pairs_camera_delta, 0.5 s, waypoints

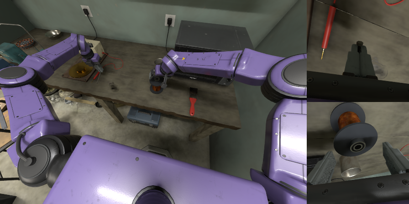R 32 -156 638, -24 8 97, -97 2 -24, 94. L -382 -234 741, 10 41 90, 99 1 -12, 5. Camera 1337, 0 -51 -86

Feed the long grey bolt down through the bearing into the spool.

R: position x=+14 y=+5 z=-12 rotation rx=-10.1 ry=-3.6 rz=+22.9 | L: position x=+61 y=-23 z=-83 rotation rx=+14.4 ry=+20.2 rz=+5.7 grip=-5
